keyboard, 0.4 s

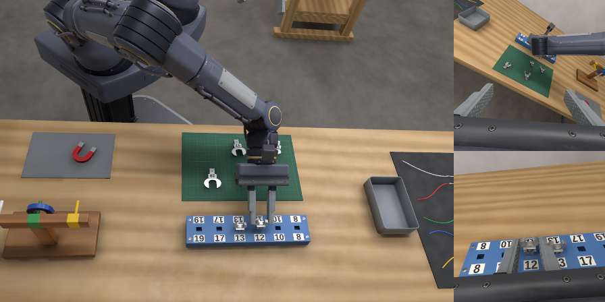R 172 742 314, 5 51 -86, -100 0 -6, 29. L 153 531 776, 4 56 -83, -89 -36 -29, 110. Camera 806, 11 83 54, 99 -13 0

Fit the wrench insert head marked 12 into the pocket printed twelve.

R> f3 x29
